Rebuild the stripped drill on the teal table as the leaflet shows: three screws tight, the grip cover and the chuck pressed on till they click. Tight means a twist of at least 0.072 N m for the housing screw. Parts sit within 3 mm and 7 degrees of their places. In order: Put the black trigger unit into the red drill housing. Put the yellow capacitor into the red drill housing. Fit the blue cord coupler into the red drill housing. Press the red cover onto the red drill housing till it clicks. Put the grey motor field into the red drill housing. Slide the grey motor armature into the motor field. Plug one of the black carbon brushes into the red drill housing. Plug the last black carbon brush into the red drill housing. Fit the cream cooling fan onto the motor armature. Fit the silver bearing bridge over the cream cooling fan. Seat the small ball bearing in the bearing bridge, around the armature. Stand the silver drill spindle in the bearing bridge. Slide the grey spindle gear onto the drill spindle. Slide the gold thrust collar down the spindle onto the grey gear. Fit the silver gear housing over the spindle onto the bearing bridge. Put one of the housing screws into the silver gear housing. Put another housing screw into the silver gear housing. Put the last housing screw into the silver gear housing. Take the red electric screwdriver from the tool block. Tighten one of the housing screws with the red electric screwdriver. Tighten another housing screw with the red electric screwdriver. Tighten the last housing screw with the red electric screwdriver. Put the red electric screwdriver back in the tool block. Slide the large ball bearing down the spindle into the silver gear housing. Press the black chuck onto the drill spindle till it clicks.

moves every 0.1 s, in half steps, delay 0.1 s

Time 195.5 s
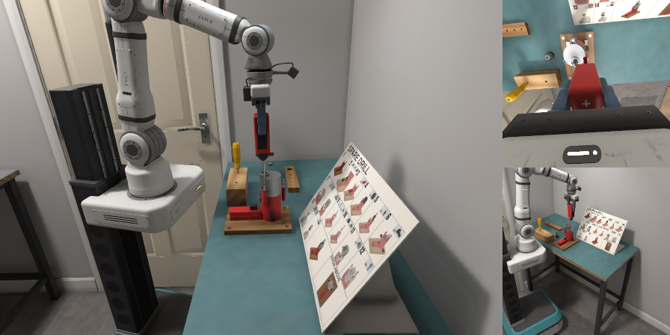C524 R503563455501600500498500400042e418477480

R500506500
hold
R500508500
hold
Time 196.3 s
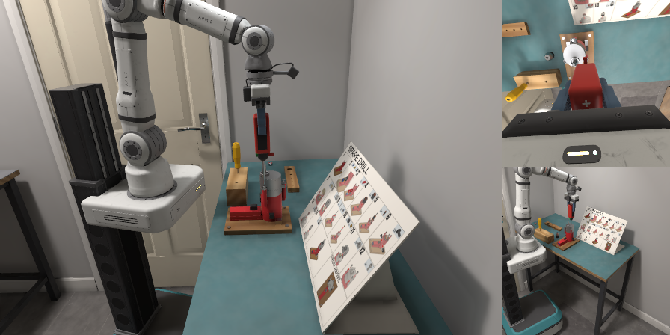C524 R503563455500600500498500400042e418477480

hold
hold
R500508500
hold
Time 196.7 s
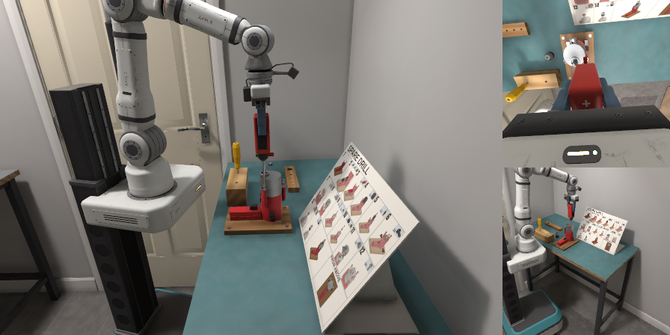C524 R503563455501600500498500400042e418477480

R500506500
hold
hold
R500506500
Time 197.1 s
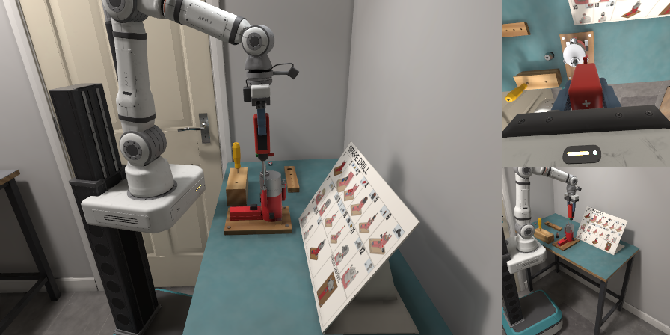C524 R503563455500600500498500400042e418477480

hold
R500508500
hold
hold
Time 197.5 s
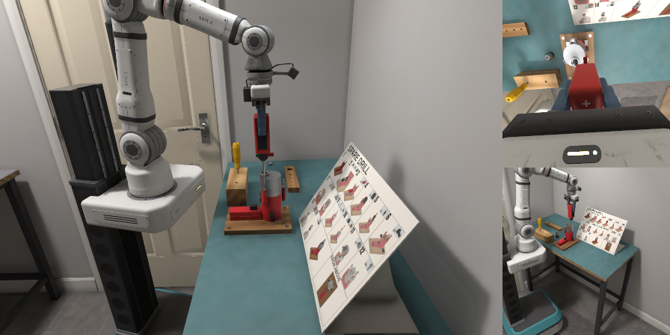C524 R503563455501600500498500400042e418477480

R500506500
hold
R500506500
hold
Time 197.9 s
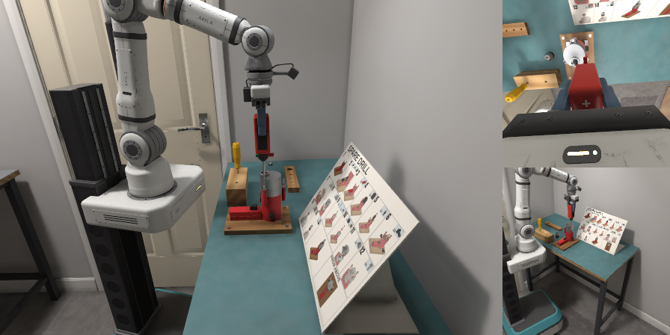C524 R503563455501600500498500400042e418477480

hold
R500506500
hold
hold
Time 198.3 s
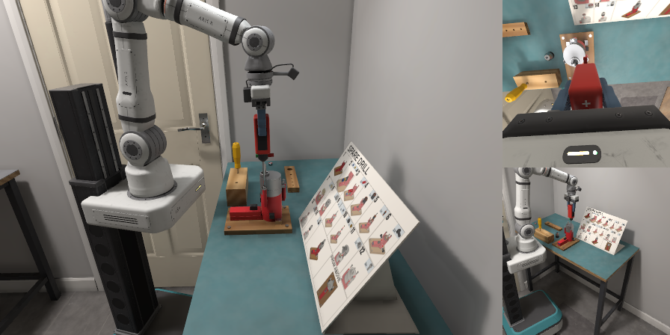C524 R503564455501600500498500400042e418477480

hold
hold
R500508500
hold
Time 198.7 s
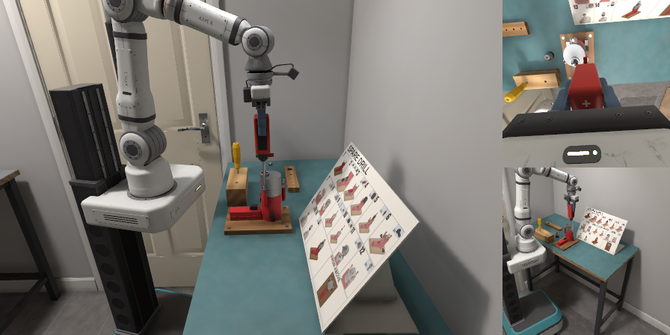C524 R503564455501600500499500400042e418477480

R500506500
hold
hold
hold
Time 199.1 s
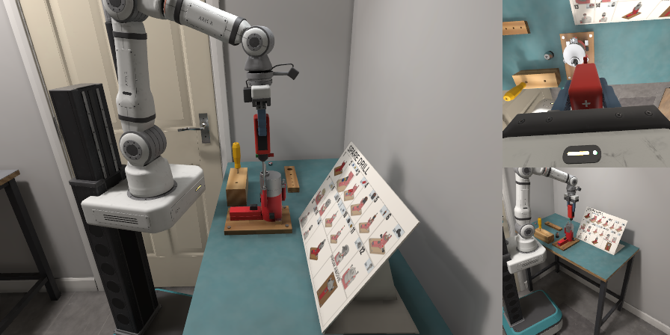C524 R503564455501600500500500400042e418477480

R500508500
hold
hold
R500506500
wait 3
R500508500
hold
hold
R500504500500500500500
R500498500
R500484500500498500500
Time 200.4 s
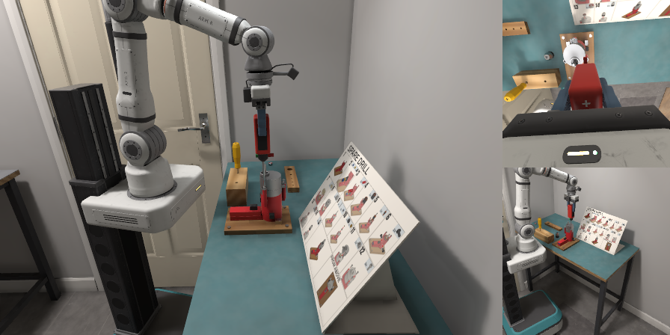C524 R503564455501600500500500400042e418477480

R500466500
R504450503
R515454507
R545470523500502500500
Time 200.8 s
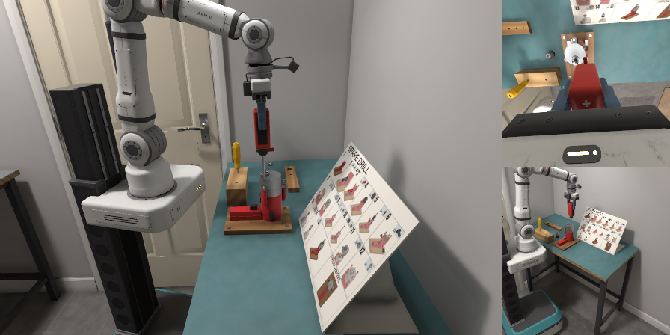C524 R504557455501600500500500400042e417477480

R570486537500504500500
R571504539500504500500
R555518529
R527528515
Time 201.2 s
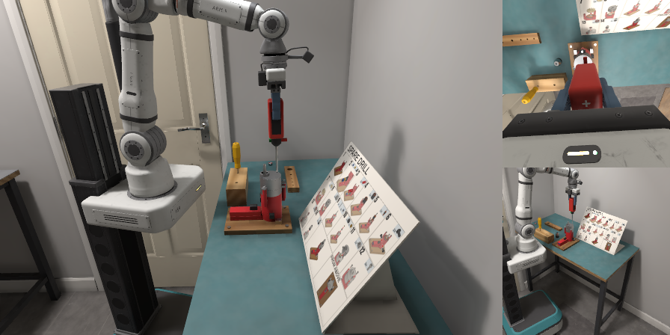C524 R516555462500600499498499400042e428478479

R507530505
R500520500
hold
hold
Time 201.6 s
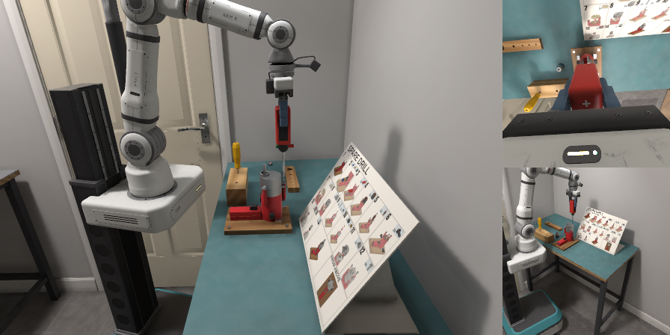C524 R518561463501600500498500400042e430478479

hold
R499500498
R500504500
R500508500
R500508500
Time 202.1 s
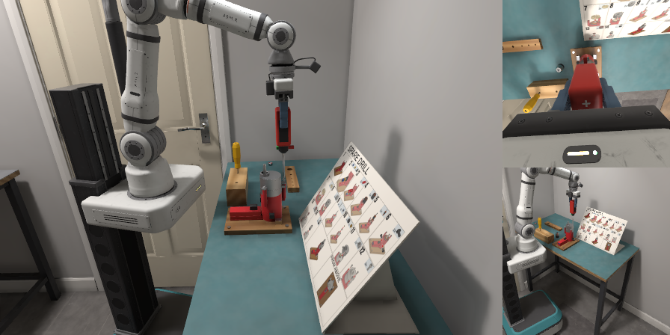C524 R519562463501600500498500400042e430479479

R500508500
R500508500
R500508500
hold
